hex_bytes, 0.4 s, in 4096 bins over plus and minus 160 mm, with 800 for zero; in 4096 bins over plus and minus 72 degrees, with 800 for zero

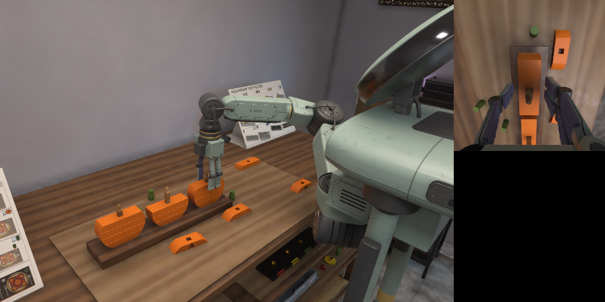R -34 529 944, -2 100 -2, 68 0 -73, 57. Base. Camera 654, 2 41 91, 100 -6 0

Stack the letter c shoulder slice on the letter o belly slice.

80C7F06EB7FF8007EB856800800800
